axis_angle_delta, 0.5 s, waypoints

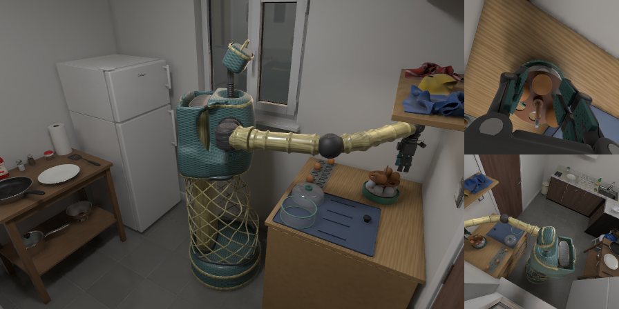R 1006 -137 203, 2 1 -100, -15 -99 -1, 54. Base. Camera 319 -1563 956, -15 87 -47, 99 17 0

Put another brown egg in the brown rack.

position: -7.2 9.9 -1.0; rotation: -0.02 0.03 1.00 10.2
base: 0.0 0.0 0.0
